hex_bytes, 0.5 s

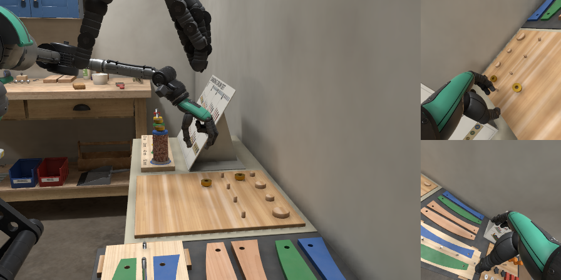R -72 31 418, 0 100 0, 99 0 12, 96, tips 15 -12 123, 21 106 124, 4 106 125, -13 107 122, -28 104 102. L -32 336 1142, 0 100 1, -99 0 15, 38, tips 15 -20 124, 24 -73 125, 6 -73 125, -10 -40 66, -21 -39 59. Base. Camera 445, 0 27 96, 100 -1 0

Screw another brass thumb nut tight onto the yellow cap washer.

800800800800800800000800800800800800800800800800800800800800800800A6D691B0F80380B7019AB800800800800800800800800800800800800800800800800800800
